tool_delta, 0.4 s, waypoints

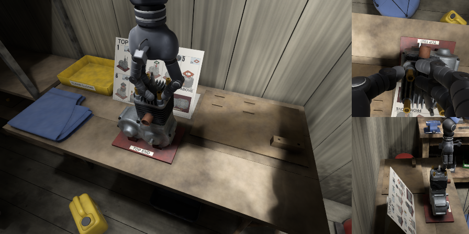R -49 303 372, 0 100 0, -95 0 30, 17, tips 0 -21 177, 15 18 177, -15 19 178. Base. Camera 606, 0 74 68, 100 0 0

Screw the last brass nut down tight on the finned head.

R497495500500499412501t500500500i500502501m500500500
